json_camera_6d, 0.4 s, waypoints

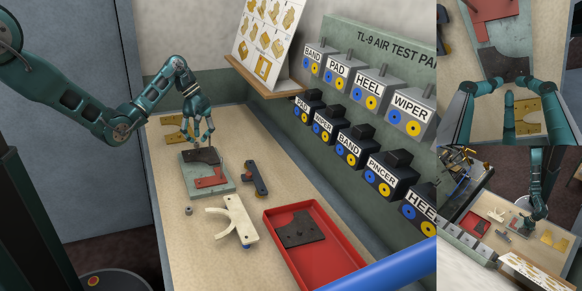R -72 -30 983, -2 83 56, -92 -23 32, 26, tips 0 -21 152, 18 11 153, -18 11 152. Base. Camera 655, 1 -82 -57
{"arm": {"position": [-0.072, -0.030, 0.983], "rotation": [-0.395, 0.513, -0.762, -0.919, -0.235, 0.318], "gripper": 0.026, "thumb": [0.000, -0.021, 0.152], "index": [0.018, 0.011, 0.153], "middle": [-0.018, 0.011, 0.152]}, "base": [0.000, 0.000, 0.000]}

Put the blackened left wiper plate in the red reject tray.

{"arm": {"position": [-0.072, 0.014, 1.013], "rotation": [-0.395, 0.516, -0.760, -0.919, -0.234, 0.318], "gripper": 0.026, "thumb": [0.000, -0.021, 0.152], "index": [0.018, 0.011, 0.153], "middle": [-0.018, 0.011, 0.152]}, "base": [0.000, 0.000, 0.000]}
